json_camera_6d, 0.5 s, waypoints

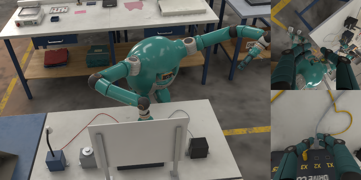R 70 265 1488, 13 82 55, 99 -17 3, 7, tips 0 -12 144, 12 9 146, -12 14 146. L 661 -141 1619, -56 76 34, -38 13 -92, 23, tips 0 21 145, 12 -20 147, -12 -19 146. Base. Camera 1207, -5 -77 -64
{"right": {"position": [0.070, 0.265, 1.488], "rotation": [-0.113, -0.541, 0.833, 0.986, -0.167, 0.026], "gripper": 0.007, "thumb": [0.000, -0.012, 0.144], "index": [0.012, 0.009, 0.146], "middle": [-0.012, 0.014, 0.146]}, "left": {"position": [0.661, -0.141, 1.619], "rotation": [0.738, 0.640, -0.216, -0.381, 0.130, -0.915], "gripper": 0.023, "thumb": [0.000, 0.021, 0.145], "index": [0.012, -0.020, 0.147], "middle": [-0.012, -0.019, 0.146]}, "base": [0.000, 0.000, 0.000]}

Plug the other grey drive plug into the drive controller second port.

{"right": {"position": [0.075, 0.285, 1.458], "rotation": [-0.067, -0.562, 0.824, 0.991, -0.133, -0.010], "gripper": 0.000, "thumb": [0.000, 0.006, 0.135], "index": [0.012, -0.006, 0.139], "middle": [-0.012, -0.001, 0.140]}, "left": {"position": [0.661, -0.141, 1.618], "rotation": [0.738, 0.640, -0.216, -0.381, 0.130, -0.915], "gripper": 0.023, "thumb": [0.000, 0.021, 0.146], "index": [0.012, -0.020, 0.147], "middle": [-0.012, -0.019, 0.146]}, "base": [0.000, 0.000, 0.000]}
